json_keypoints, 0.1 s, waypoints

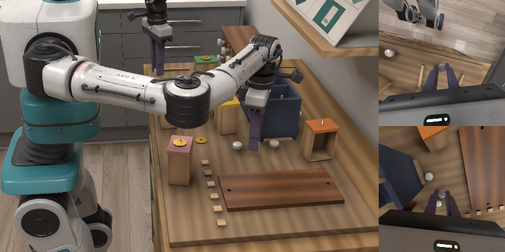R 530 -175 58, 0 0 -100, -42 -91 0, 24. L 317 291 65, 0 0 -100, -37 93 0, 24. Base. Camera 209 -1181 724, 13 85 -51, 99 -14 2
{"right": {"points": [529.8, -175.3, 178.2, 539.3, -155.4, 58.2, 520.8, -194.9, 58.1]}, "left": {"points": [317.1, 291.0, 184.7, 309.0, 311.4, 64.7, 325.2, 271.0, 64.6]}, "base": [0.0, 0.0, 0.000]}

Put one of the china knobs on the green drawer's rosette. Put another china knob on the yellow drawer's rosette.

{"right": {"points": [510.4, -113.3, 259.6, 507.9, -103.2, 139.6, 511.8, -122.8, 139.6]}, "left": {"points": [377.3, 273.5, 267.5, 368.3, 278.1, 147.5, 386.7, 269.2, 147.6]}, "base": [0.0, 0.0, 0.001]}
